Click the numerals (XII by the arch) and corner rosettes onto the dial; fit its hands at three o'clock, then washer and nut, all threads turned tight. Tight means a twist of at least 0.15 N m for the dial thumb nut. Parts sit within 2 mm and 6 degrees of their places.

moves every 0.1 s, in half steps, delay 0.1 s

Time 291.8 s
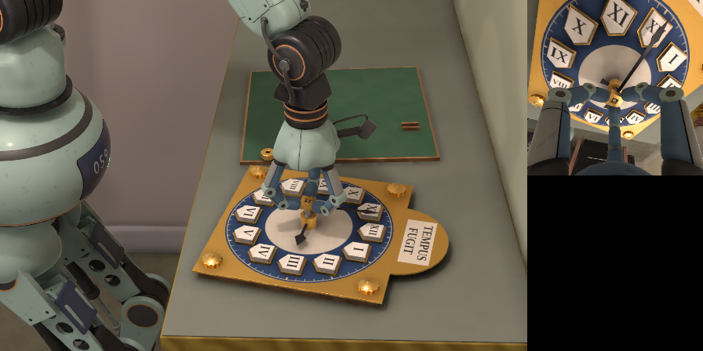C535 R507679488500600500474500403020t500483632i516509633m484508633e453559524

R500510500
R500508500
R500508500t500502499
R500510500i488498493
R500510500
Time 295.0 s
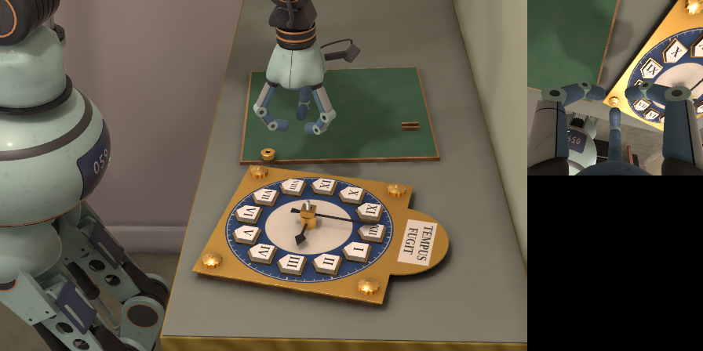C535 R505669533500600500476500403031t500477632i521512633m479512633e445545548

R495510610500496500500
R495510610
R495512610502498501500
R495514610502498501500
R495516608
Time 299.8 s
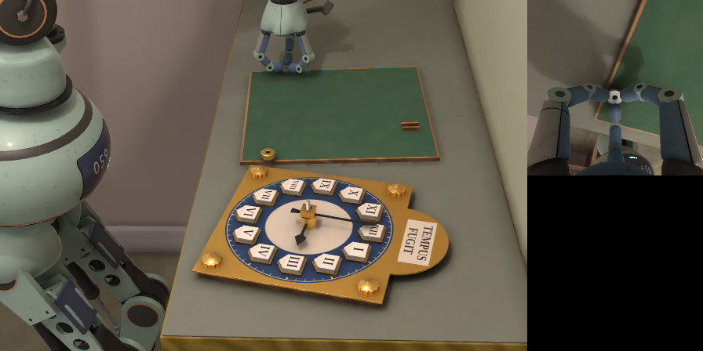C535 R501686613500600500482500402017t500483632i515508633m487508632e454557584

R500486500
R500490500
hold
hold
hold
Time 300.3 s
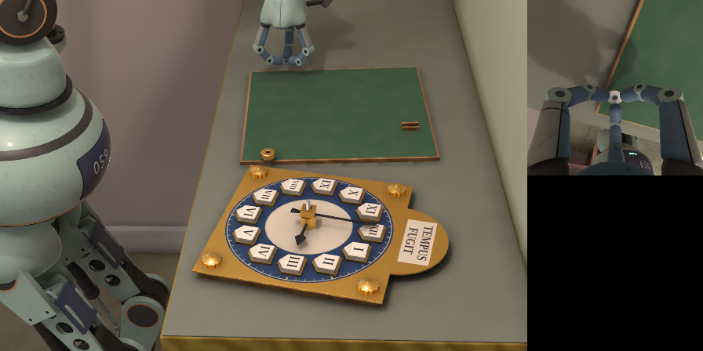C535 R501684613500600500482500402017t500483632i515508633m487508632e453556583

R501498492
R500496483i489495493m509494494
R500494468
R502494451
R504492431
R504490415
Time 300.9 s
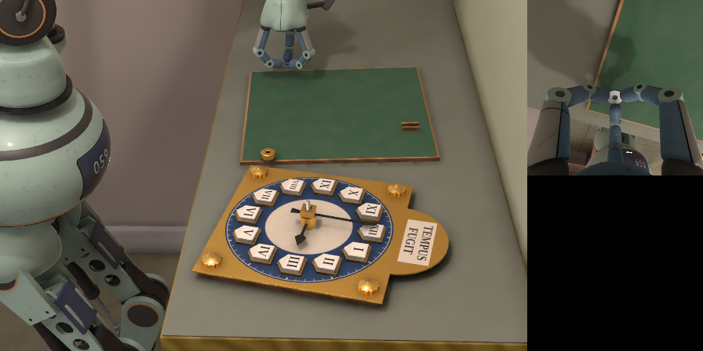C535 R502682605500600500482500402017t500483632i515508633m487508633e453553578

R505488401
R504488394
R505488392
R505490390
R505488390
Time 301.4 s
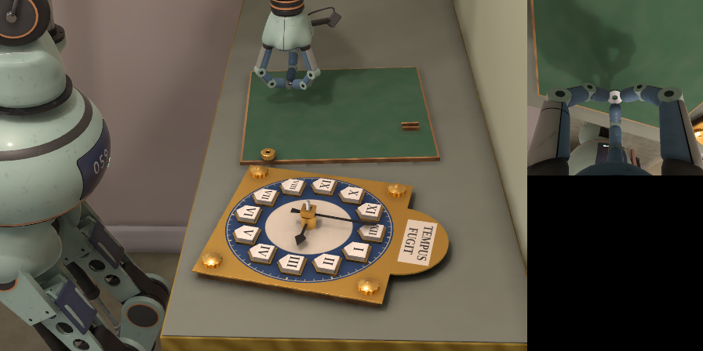C535 R503679577500600500482500402017t500483632i515508633m487508633e450549563

R505488392
R505488392m508493494
R505488390
R507488391
R505490390
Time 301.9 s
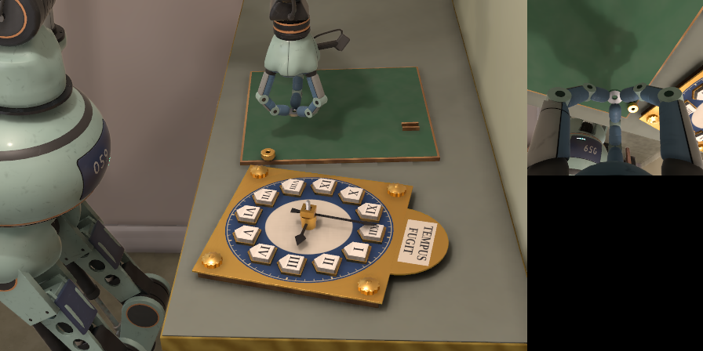C535 R504676547500600500482500402017t500483633i515508633m487508633e449548550

R505492390500502500500
R506492388
R506492388
R505492390
R507494393
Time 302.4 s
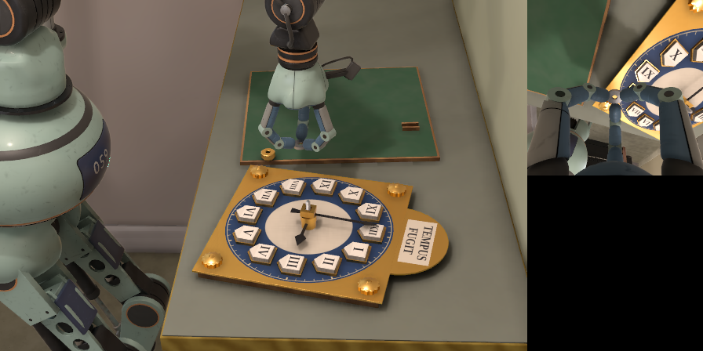C535 R506674516500600501482501402017t500483633i515508633m487508633e449550537

R507496397
R504500411
R504500426
R503502445
R502502462
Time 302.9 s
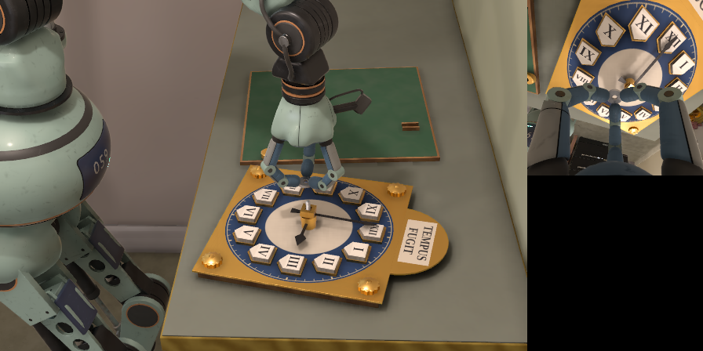C535 R507673492500600500482500402017t500483633i515508633m487508633e451556526

R500502478
R500502489
R501504498
hold
hold
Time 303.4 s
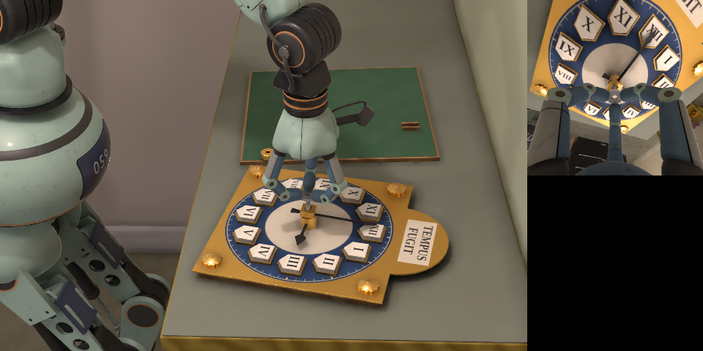C535 R507674488500600500482500402017t500483633i515508633m487508633e451557525

R500500500
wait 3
R500504500
R500506500
R498506499
R498506499
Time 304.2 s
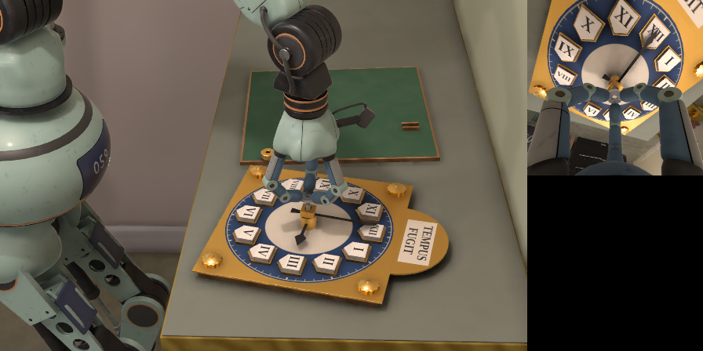C535 R507675488500600500482500402017t500483633i515508633m487508633e452557525

R500508500
R500508500
R500508500
R500510500
R500510500
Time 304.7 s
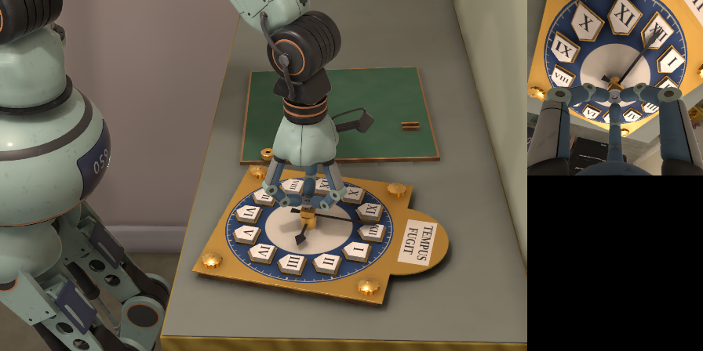C535 R507677488500600500482500402017t500483633i515508633m487508633e453558524

R500510500
R500510500t500508495m507492494
R500508500
R500504500
hold
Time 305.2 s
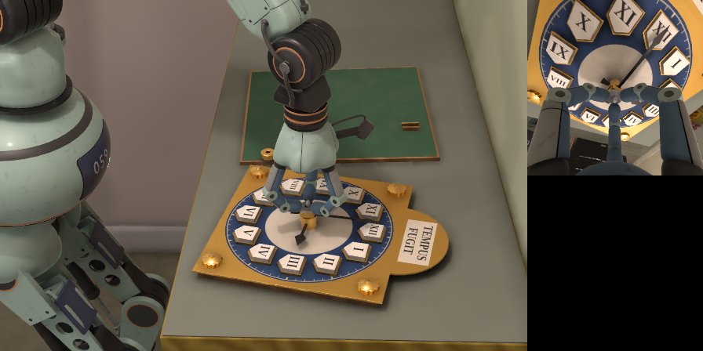C535 R507679488500600500482500402017t500483632i514508633m485506633e453559524

Rm509495494
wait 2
Rt500504498i494497497m505497498
R500500500t500499500i499500500m500499500
Rt500498500i502501500m498501500
R500500500t500495500i504502500m496502500
Ri505503500m495504500
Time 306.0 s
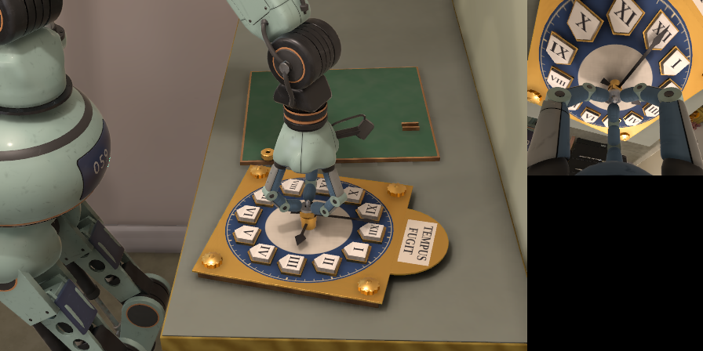C535 R507679488500600500482500402019t500481633i515508633m485506633e453559524

Ri503502500
R500496500t500498500i503502500m497504500
R500484500500498500500
R500470500500496500500
R499466504500488500500
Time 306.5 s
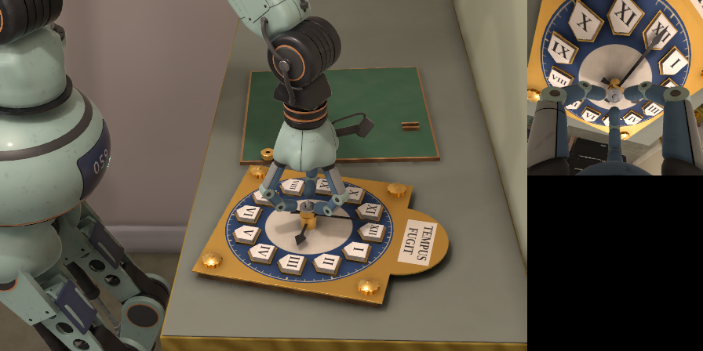C535 R507677488500600500483500402031t500477633i520511633m480511633e452558525

R499470508500478500500
R496476516500470500500
R494480519500464500500
R493486523502462501500
R493490529502462501500
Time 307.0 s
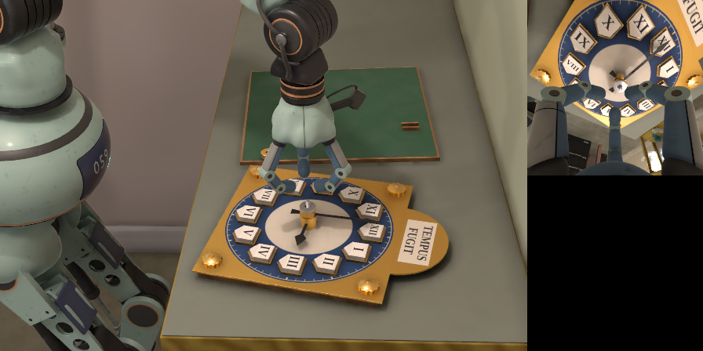C535 R506670491500600499508500400031t500477633i520512633m479512633e449553528

R490494535500462500500
R489496539500460500500
R487498542500460500500
R487502549502462501500
R485506552502462501500
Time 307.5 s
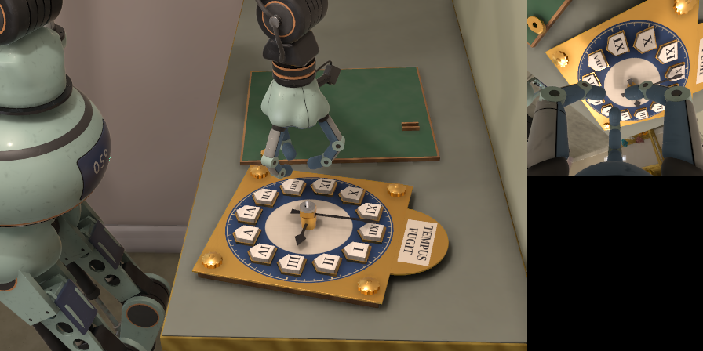C535 R503668501500600499544500410031t500477633i520512633m479512633e446549534

R485508552501462498500
R483510553501462498500
R483510553500462500500
R484512556502460501500
R484514556502460501500
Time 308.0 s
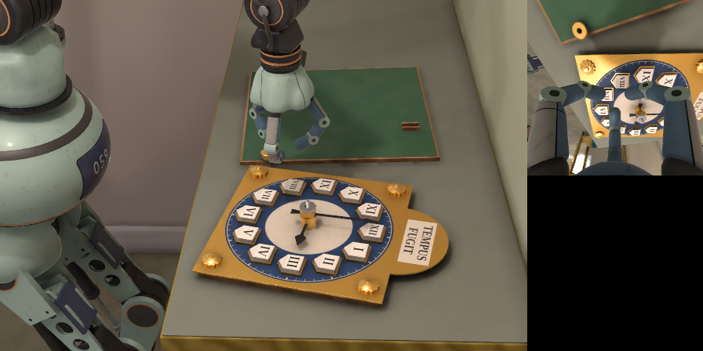C535 R499671516500600500573499432031t500477633i520512633m479512633e444545540

R485516552500462500500
R484516550500462500500
R487514544502462501500
R489514539502462501500
R490516535500462500500
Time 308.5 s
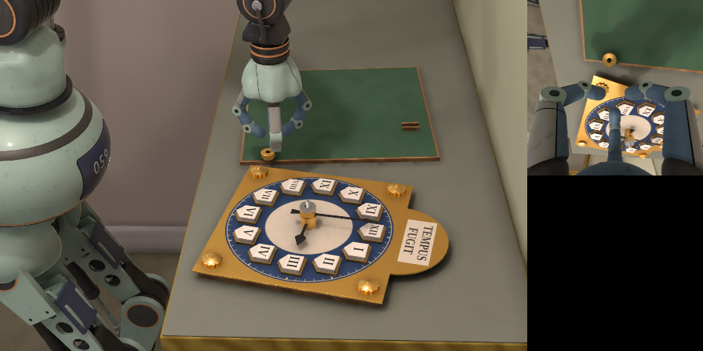C535 R495675530500600500593500463031t500477633i520512633m479512633e444545545

R490516530500462500500
R492514525502462501500
R494512521502462501500
R496512516500468500500
R496510511500476500500
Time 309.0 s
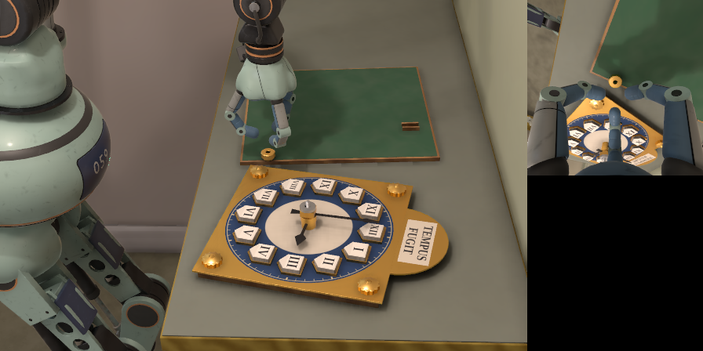C535 R493679537500600500600500498031t500477633i520512633m479512633e445545547

R498508506500484500500
R499506502
R500504500500498500500
hold
hold
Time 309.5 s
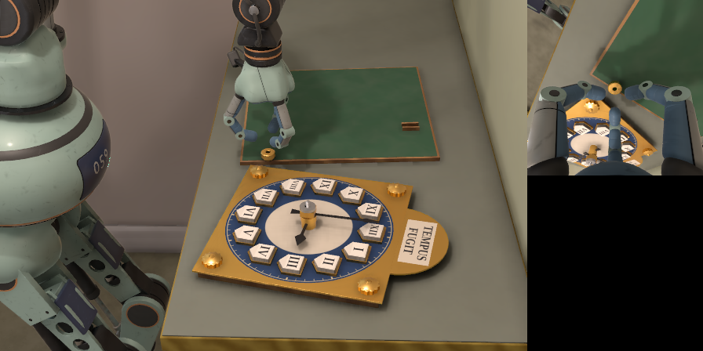C535 R492681538500600500600500508031t500477633i520512633m479512633e446546547

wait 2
R500510500
R500520500
R500524500
R500526500
R500526500
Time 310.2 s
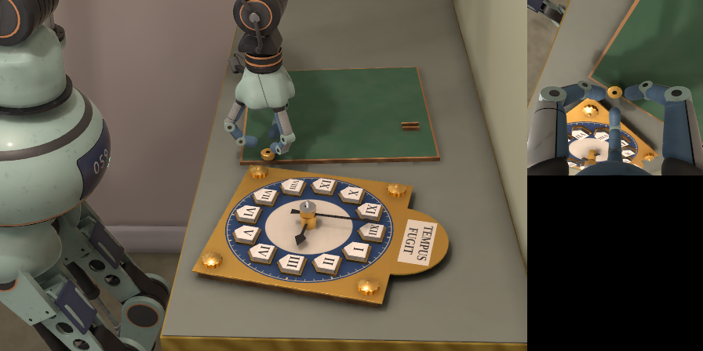C535 R492685538500600500600500508031t500477633i520512633m479512633e450549547

R501524498
R501516498
R500508500
R500504500
hold
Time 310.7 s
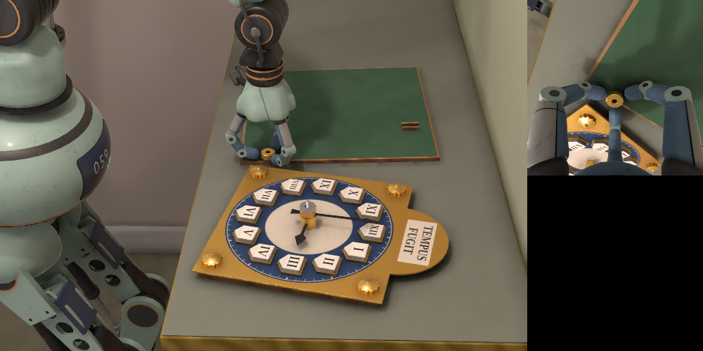C535 R493690538500600500600500508031t500477633i520512633m479512633e452551546

hold
Rt500506500i495498500m505498500
hold
Rt500505500i495497500m505497500
Rt500504500i496497500m505497500
Rt500499500i500499500m501499500
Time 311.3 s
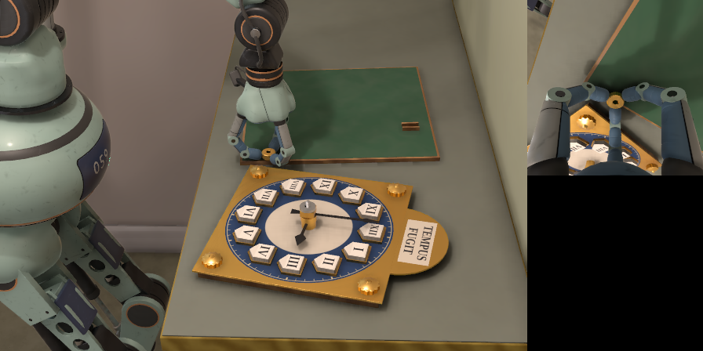C535 R493690538500600500600500508021t500482633i516509633m484509633e453551546

Rt500501498i496498497m504497497
Rt500505496i491496494m508495494
Rt500508495i489494492m511494492
Rt500507496
R500496500i491495494
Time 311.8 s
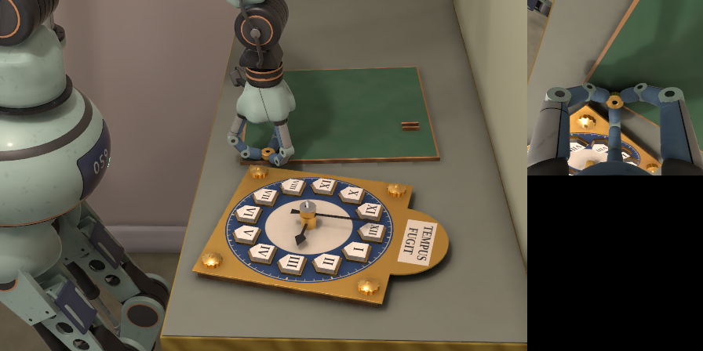C535 R493690538500600500600500508018t500483632i514508632m485508632e453551546

R500492500
R500486500
R500482500
R500482500
R500482500
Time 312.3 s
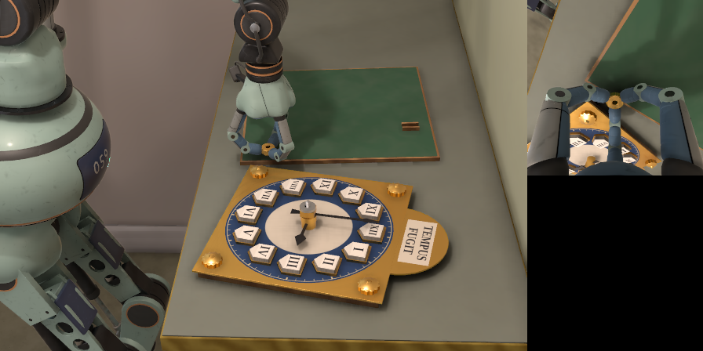C535 R493687538500600500600500508018t500483632i514508631m485508632e451549547

R500486500
R500490500
R500494500
hold
hold
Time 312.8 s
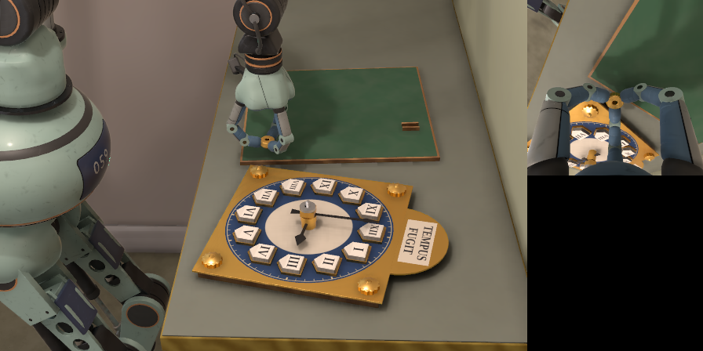C535 R492684538500600500600500508018t500483632i514508631m485508632e448547547

hold
R501498498500496500500
R501496498500490500500
R502494494500482500500
R504494491500476500500
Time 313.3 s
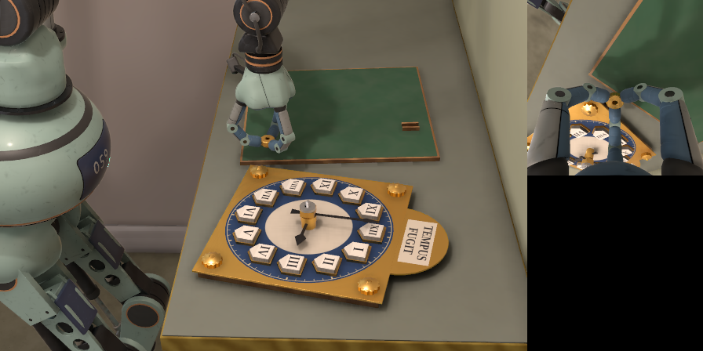C535 R493683538500600500599500513018t500483632i514508631m485508632e448547547

R503492488501470498500
R503490486500464500500
R505490483500460500500
R506490479502460501500
R508488475500462500500
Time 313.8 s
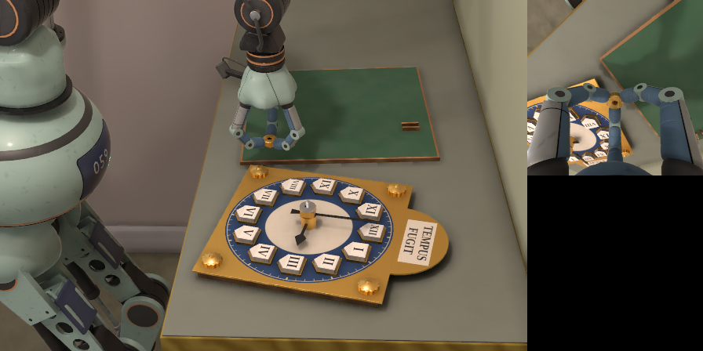C535 R494680533500600500588500547018t500483632i514508631m485508632e447547545

R509488473500462500500
R510488470500462500500
R510488465500462500500
R510488463500460500500
R511490461500462500500
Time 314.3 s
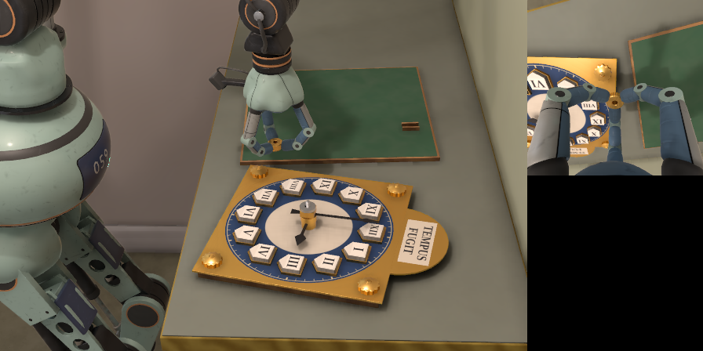C535 R496677524500600500566500576018t500483632i514508631m485508632e446547542

R513490458500462500500
R513492458500460500500
R513492458500460500500
R513492456500462500500i492494495
R513494458500462500500
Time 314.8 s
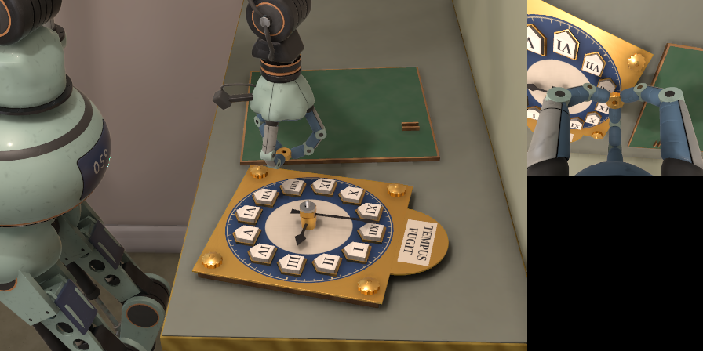C535 R500675513499600500534500594018t500483632i515508631m485508632e447549537

R513496458499462497500
R513496458499462497500
R513496458500462500500
R512496460500460500500
R511498461500460500500
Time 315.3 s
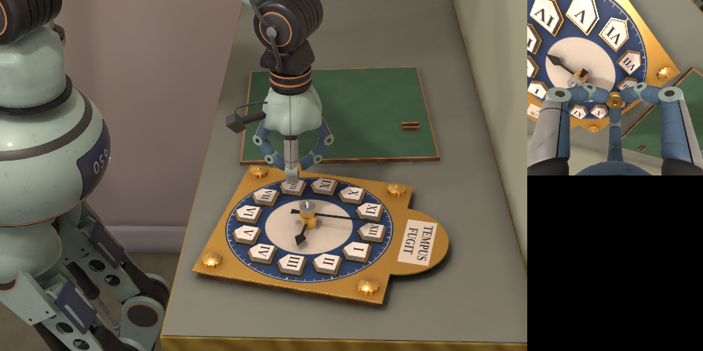C535 R503674501500600500498500600018t500483632i515508632m486508632e449552532

R512498466500462500500
R510498470500462500500i491495495m508494494
R509500471498460499500
R509500473499460497500
R506500479501462498500
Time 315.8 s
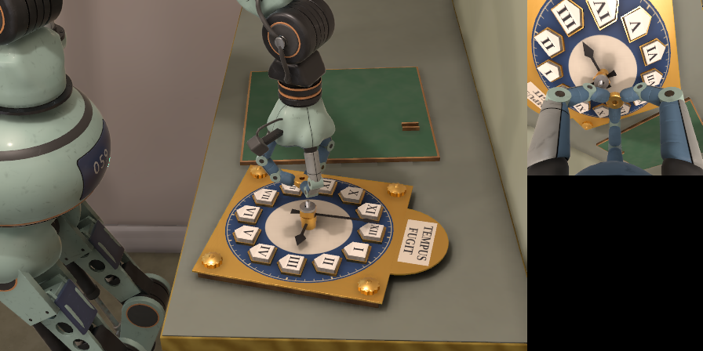C535 R506673493500600500465500594018t500483632i515508632m485508632e450554528

R506502481500462500500
R504502484500464500500
R503502486500466500500
R502502490500472500500
R503502493500480500500
